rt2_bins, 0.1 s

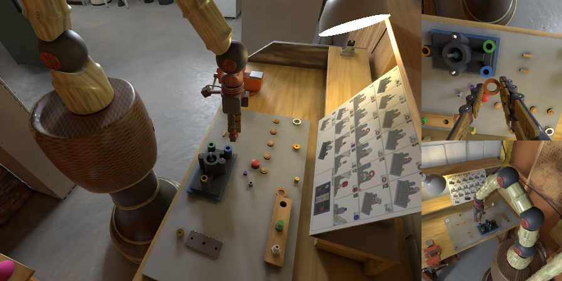R 464 -265 942, 1 0 -100, 50 87 1, 33. Base. Camera 244 -775 1522, 17 65 -74, 94 -34 -8

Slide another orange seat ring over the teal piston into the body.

0 111 122 131 128 127 122 201 128 128 128
